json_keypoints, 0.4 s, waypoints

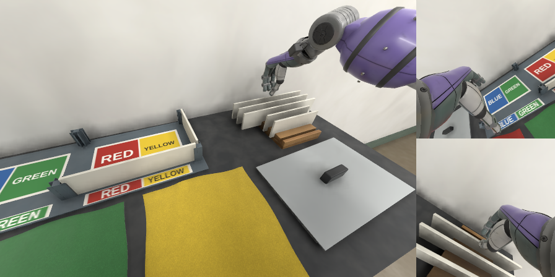R 629 -403 99, 8 1 -100, 100 2 8, 13, tips 14 33 125, 21 60 125, 4 61 125, -12 61 122. L 470 360 228, 0 0 -100, -100 0 0, 96, tips 15 12 123, 21 -106 124, 4 -106 125, -12 -107 122. Base. Head -20 41. Camera 212 -29 333, 71 -26 -66, -34 -94 0
{"right": {"points": [619.2, -404.2, 219.0, 612.8, -403.5, 98.0, 645.8, -402.9, 100.8], "thumb": [14.4, 32.7, 124.7], "index": [20.7, 60.5, 125.1], "middle": [3.9, 60.9, 124.8], "ring": [-12.2, 60.9, 121.9]}, "left": {"points": [469.7, 360.4, 347.9, 411.7, 360.3, 227.9, 527.7, 360.3, 227.9], "thumb": [15.1, 12.1, 123.1], "index": [21.1, -105.7, 124.2], "middle": [4.0, -106.2, 125.3], "ring": [-12.5, -106.9, 121.5]}, "base": [0.0, 0.0, 0.000], "head": [-0.350, 0.721]}

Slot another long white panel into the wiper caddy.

{"right": {"points": [622.2, -412.5, 217.0, 616.1, -412.2, 96.0, 649.0, -411.6, 98.8], "thumb": [14.4, 32.4, 124.7], "index": [20.8, 60.5, 125.1], "middle": [3.9, 60.5, 124.8], "ring": [-12.1, 60.8, 121.9]}, "left": {"points": [469.8, 360.4, 347.8, 411.8, 360.4, 227.8, 527.8, 360.3, 227.8]}, "base": [0.5, -0.3, 0.000]}
